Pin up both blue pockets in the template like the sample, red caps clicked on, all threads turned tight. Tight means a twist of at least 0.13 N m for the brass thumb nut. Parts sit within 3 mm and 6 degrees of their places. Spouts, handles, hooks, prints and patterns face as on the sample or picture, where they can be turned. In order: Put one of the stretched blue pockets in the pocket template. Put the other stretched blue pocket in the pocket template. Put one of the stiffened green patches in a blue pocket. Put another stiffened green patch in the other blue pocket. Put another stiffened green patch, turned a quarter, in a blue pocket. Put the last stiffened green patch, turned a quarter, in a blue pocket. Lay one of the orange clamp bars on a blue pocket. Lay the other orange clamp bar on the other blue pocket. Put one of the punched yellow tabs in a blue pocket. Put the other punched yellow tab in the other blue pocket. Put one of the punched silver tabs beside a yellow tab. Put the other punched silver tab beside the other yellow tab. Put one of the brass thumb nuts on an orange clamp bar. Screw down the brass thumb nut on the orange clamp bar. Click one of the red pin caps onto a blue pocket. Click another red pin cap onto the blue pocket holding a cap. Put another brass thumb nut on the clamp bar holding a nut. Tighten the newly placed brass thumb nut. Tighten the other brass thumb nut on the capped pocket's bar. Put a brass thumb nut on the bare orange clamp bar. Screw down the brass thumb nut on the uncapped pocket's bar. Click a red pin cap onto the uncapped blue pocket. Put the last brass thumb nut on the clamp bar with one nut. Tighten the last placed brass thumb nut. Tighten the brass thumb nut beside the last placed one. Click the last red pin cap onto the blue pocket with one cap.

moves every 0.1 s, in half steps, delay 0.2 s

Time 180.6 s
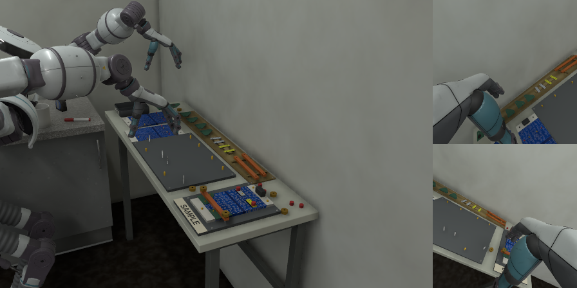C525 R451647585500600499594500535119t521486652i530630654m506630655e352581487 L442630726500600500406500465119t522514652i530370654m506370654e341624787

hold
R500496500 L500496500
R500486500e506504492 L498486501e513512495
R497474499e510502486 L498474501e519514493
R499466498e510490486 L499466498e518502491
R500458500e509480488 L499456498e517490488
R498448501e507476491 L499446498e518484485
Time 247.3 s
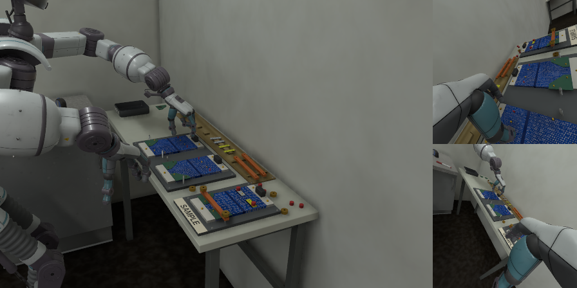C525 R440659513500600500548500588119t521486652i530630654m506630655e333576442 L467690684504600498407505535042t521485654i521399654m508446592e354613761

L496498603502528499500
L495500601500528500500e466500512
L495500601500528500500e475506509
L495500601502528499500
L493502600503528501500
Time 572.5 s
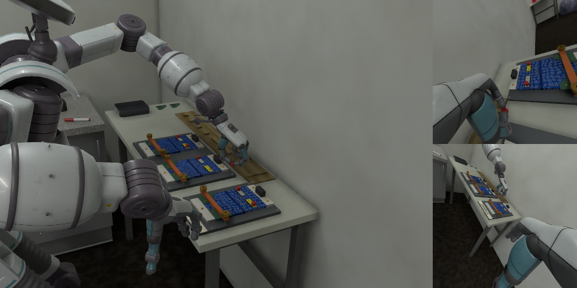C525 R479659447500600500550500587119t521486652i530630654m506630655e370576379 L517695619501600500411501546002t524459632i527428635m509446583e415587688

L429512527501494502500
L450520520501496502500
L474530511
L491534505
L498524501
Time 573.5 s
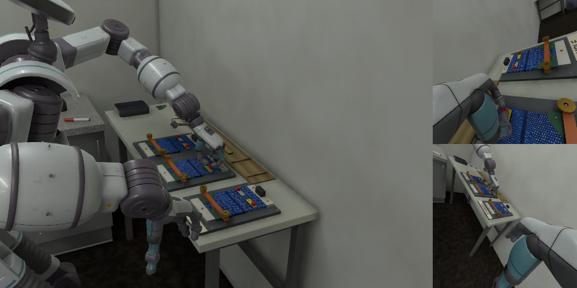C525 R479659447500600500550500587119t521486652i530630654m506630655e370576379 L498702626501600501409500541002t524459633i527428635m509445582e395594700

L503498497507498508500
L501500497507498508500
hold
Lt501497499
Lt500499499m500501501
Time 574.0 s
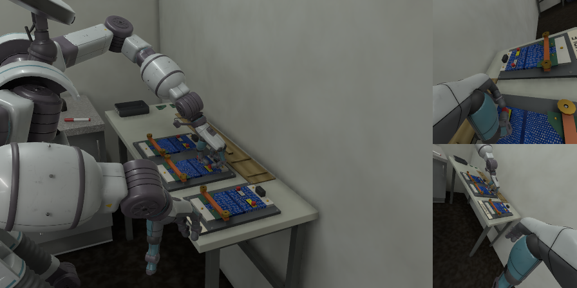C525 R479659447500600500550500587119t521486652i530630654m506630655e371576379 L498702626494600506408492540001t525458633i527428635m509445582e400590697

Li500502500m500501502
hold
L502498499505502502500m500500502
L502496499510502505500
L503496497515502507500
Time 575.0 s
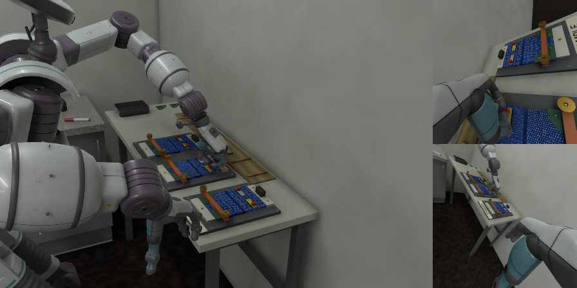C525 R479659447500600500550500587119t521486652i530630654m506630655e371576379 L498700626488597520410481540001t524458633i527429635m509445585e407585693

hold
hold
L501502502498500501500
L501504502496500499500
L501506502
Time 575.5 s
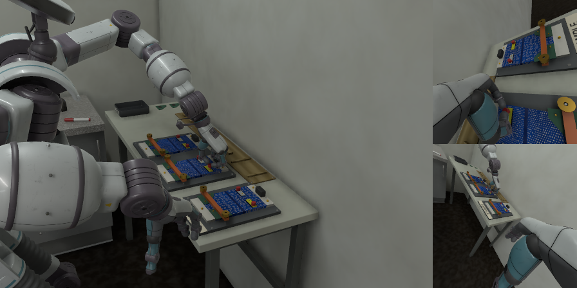C525 R479659447500600500550500587119t521486652i530630654m506630655e370576379 L498700626488597521410480540001t525458633i527429635m509445585e409584692

L500508500
L500508500
L500508500
L500508500
L500510500
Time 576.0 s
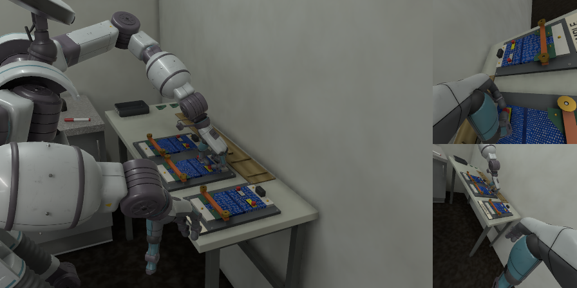C525 R479659447500600500550500587119t521486652i530630654m506630655e370576379 L498702627488597520410481540001t525458633i527429635m509445585e408585692

hold
hold
L500502500
hold
hold
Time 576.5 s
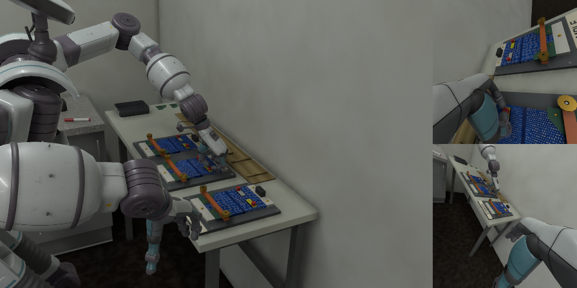C525 R479659447500600500550500587119t521486652i530630654m506630655e370576379 L498704627488597520410481540001t524458633i527429635m509445585e409587692

Lt500499500
Lt500499500i500501500
Lt500501500i500499500
hold
Lt500502500i500498500
Lt500502500
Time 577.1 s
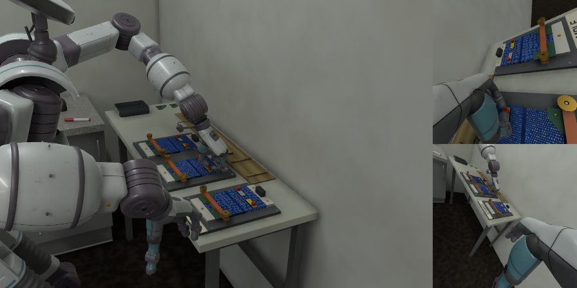C525 R479659447500600500550500587119t521486652i530630654m506630655e370576379 L498704626488597520410481540002t524459633i527428635m509445585e409587692

Lt500505500i499496500
Lt500503500i499494500m500500503
Lt500501500m500500506
Lm500500506
L500498500497498497500m500500504
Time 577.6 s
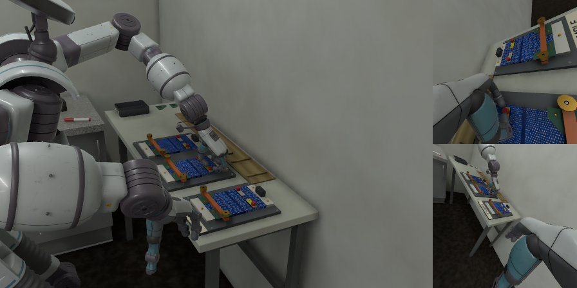C525 R479659447500600500550500587119t521486652i530630654m506630655e370576379 L498704627488597520410481540009t524463633i526423635m509446586e409587692

L498498501485498488500m500500503
L496498501475498483500
L495498504470498481500
L495496504475498483500
L496492501486500490500
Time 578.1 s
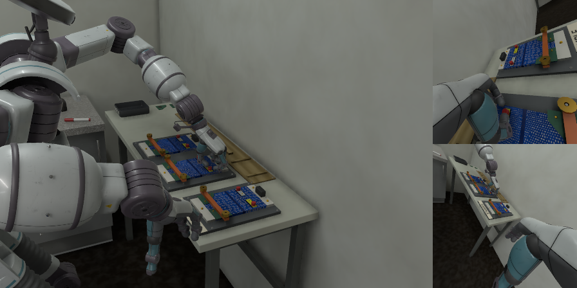C525 R479659447500600500550500587119t521486652i530630654m506630655e371576379 L498703626496600508409494540009t524463633i526421635m509446593e402591696

L499490498e487496507
Le500490500
hold
hold
Lt500498501i500503500
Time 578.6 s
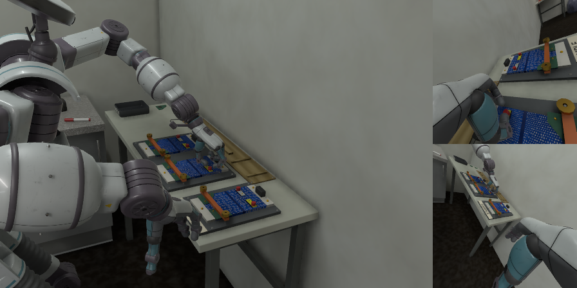C525 R479659447500600500550500587119t521486652i530630654m506630655e370576379 L498702626503600499408503540009t524463633i526421635m509446593e394595700

Lt500495501i501505500
Li501505500
Lt500496500i501505500
Lt500497500i500505500
Lt500497500i500505500
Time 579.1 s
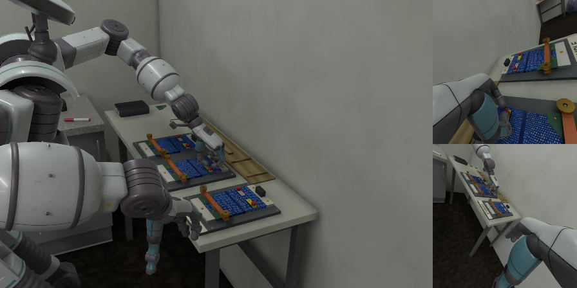C525 R479659447500600500550500587119t521486652i530630654m506630655e370576379 L498702626503600499408503540002t524458634i527426635m509446593e394594700

Lt500497500i500505500
Lt500496500i501505500
Lt500495500
hold
Lt500499499i500501499
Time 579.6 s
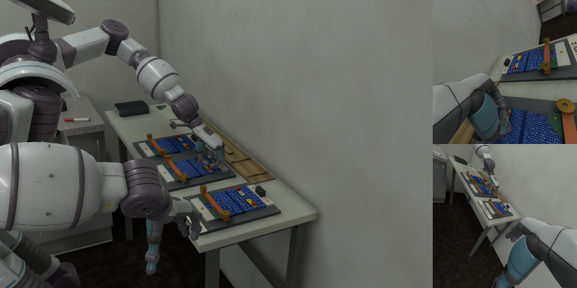C525 R479659447500600500550500587119t521486652i530630654m506630655e370576379 L498702626503600499408503540000t524453634i528434636m509446593e394594700

L500502500t501496497i501505497m500500496
L500506500t500498498i500503498m500501496
L500512500i500502499m500500496
L500514500m500500496
L500520500t501493497i501506497
L501526502t503486493i503513493m500500497
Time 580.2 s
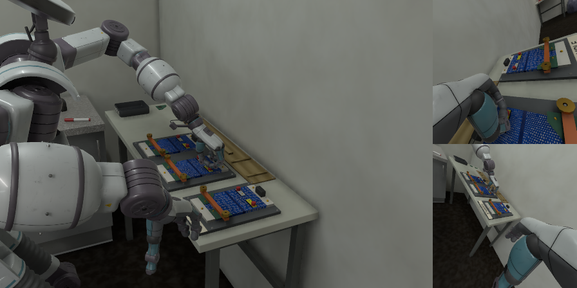C525 R479659447500600500550500587119t521486652i530630654m506630655e370576379 L498703626503600499409503540000t524452633i528436634m509446589e394595700

L501530502t504481490i504517490m500500497
L499532503m500500496
L499536503m500500496
Lm500500497
Lm500499497
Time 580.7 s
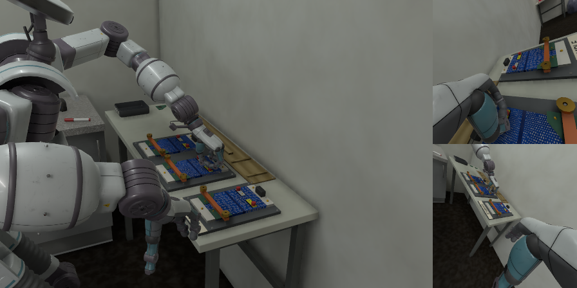C525 R479659447500600500550500587119t521486652i530630654m506630655e371576379 L498703626503600499409504540000t524451631i528437633m509446583e395596700

L501532502
L501522502
L499512503m500499499
L501504502
L500494500t503483491i503515491m500500501e498492501
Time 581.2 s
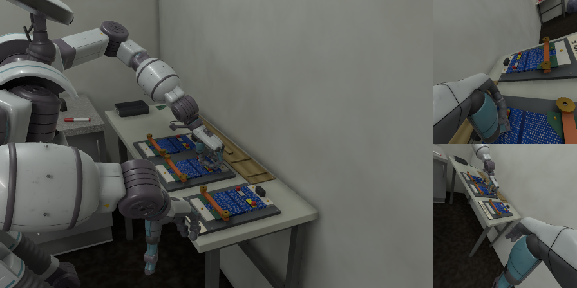C525 R479659447500600500550500587119t521486652i530630654m506630655e371576379 L498703626503600499409503540000t524451631i528437633m509445579e395596700

L500484500t502492495i501504496m500501505e496486501
L500480500t501506501i499490500m500500507e496482501
Lt501513503i498483502m499502510
Lm499501510
Lt500508500
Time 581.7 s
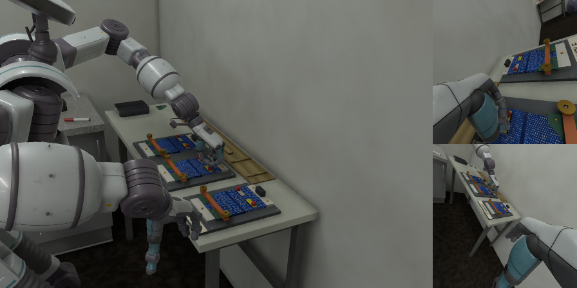C525 R479659447500600500550500587119t521486652i530630654m506630655e370576379 L498701626503600499408503540000t524451631i528434633m509445583e394594700

hold
hold
L500500500
L500498500t500501500
L500484500500496500500t500505500i499496499
L498468501500494500500t500506501i499494500
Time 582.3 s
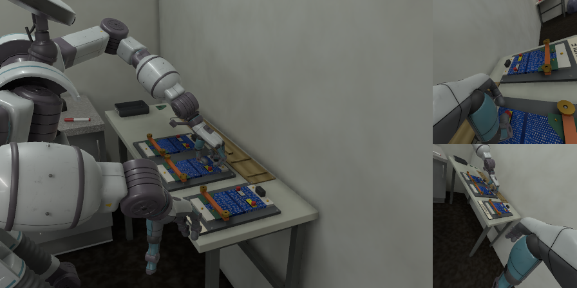C525 R479659447500600500550500587119t521486652i530630654m506630655e370576379 L498700626503600499408503540010t524463633i526420636m508446593e394593700

L491448505501492502500
L482434509501490502500t500501500i500499500e469466509
L462434520501486502500t500503500i500497500e447466517
L444446528501482502500t500506500i499494500e433476520
L434454534501482502500t499510504i498491504
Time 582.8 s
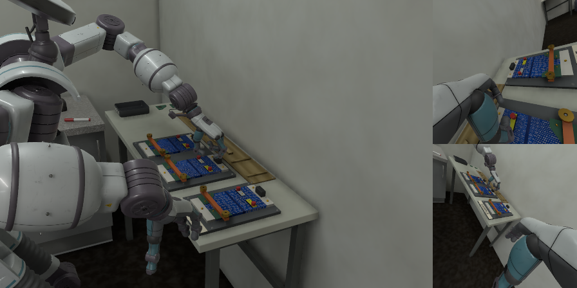C525 R479659447500600500550500587119t521486652i530630654m506630655e370576379 L496690627502600499406502535018t524469634i525414635m508446593e389589702

L435454533501484502500t495511510i497491509
L437460533499486504500t496510514i498493512
L444462528501488504500t499509514i498492513
L457470522501492502500i499495508
L471482514501494502500
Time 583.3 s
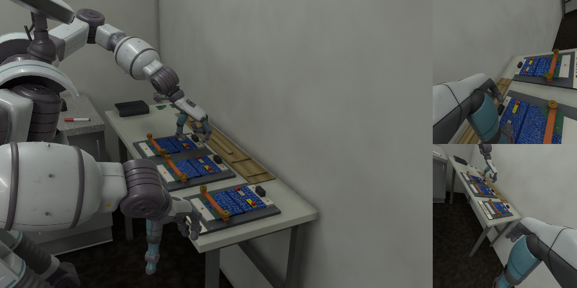C525 R479659447500600500550500587119t521486652i530630654m506630655e371576379 L480676635501600500402501520038t521482644i522402645m508446593e368585707

L487492507t500502501
Lt500499500
Lt500500499
hold
hold
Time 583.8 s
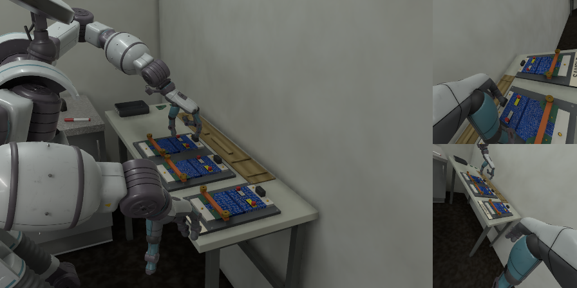C525 R479659447500600500550500587119t521486652i530630654m506630655e371576379 L473672638500600500401500515046t521488653i521397653m508446593e359584708

L498500501
hold
hold
hold
hold
